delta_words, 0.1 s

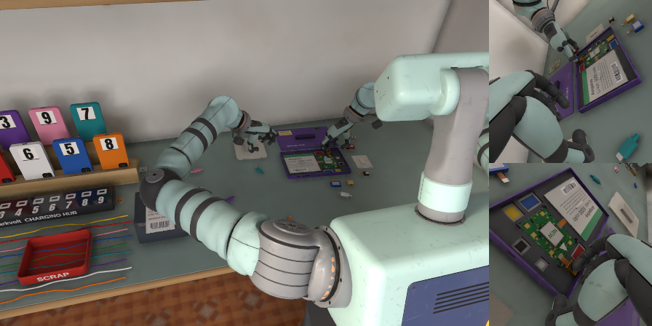R 310 672 893, 12 99 1, -98 12 -14, 22, tips 14 15 91, 14 63 91, 5 36 62. L 65 611 817, 16 98 8, -87 18 -46, 19, tips 14 -17 90, 14 -62 91, 6 -37 62. Base. Camera 683, 1 63 77, 100 -1 0

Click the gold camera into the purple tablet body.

R right 1 down 7 tipaway 0 open 1t500500500i500501501m500500500 L right 0 close 1t500500500i500500500m500500500 B500500500
